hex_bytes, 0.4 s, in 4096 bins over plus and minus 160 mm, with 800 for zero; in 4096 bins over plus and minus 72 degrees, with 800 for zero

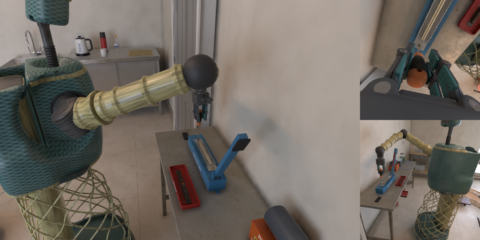R 111 638 1223, 2 100 2, -92 3 -39, 31. Base. Camera 884, 0 47 88, 100 0 0

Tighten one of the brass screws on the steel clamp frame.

7BA8958037F87FBCC7FFF800800800
